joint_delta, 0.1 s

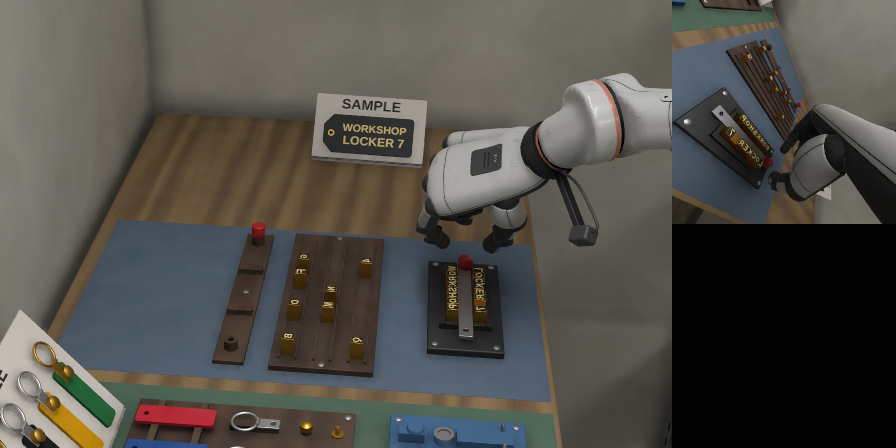R joints 23 -16 126 1 28 -64, 537 -209 65, 14 -50 -85, 96 29 -2, 23, tips 22 35 177, 22 97 178, 9 62 105, -14 57 93, -30 56 85. Torso joints 285. Base. Camera 212 959 799, 34 -79 -51, -91 -41 3

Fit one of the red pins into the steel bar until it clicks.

R522507503599508374501t500500500i499500500m500500500r500500500l500500500 B500500500
